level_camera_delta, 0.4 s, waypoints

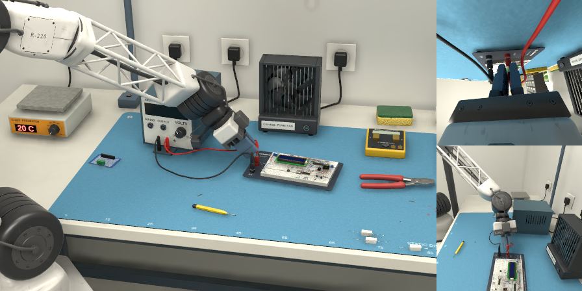R 52 856 1583, 64 77 -3, 8 -2 100, 8. Camera 908, -1 47 88, 100 3 0

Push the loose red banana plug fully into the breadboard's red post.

R500511500500500500492
